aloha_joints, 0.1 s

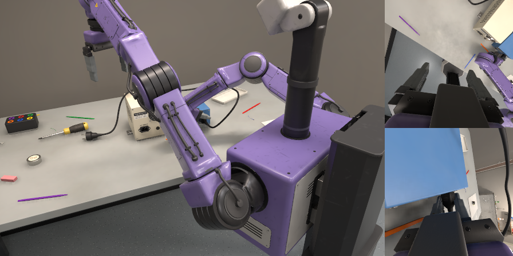R joints 119 -1 41 78 -31 -135 117, 546 -193 44, 5 -88 -48, -21 -47 86, 28. L joints 143 0 20 29 51 -153 75, 557 188 356, 0 0 -100, 0 -100 0, 94. Torso joints 590. Base. Camera -250 614 647, 64 -59 -49, -70 -72 -4
[2.490, -0.002, 0.350, 0.509, 0.889, -2.665, 1.305, 1.00, 2.081, -0.013, 0.717, 1.358, -0.534, -2.362, 2.050, 0.30, 0.590, 0.000, 0.000, 0.000]

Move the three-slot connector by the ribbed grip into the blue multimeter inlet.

[2.489, -0.001, 0.350, 0.507, 0.889, -2.666, 1.305, 1.00, 2.089, -0.043, 0.713, 1.327, -0.489, -2.377, 2.044, 0.47, 0.590, 0.000, 0.000, 0.000]
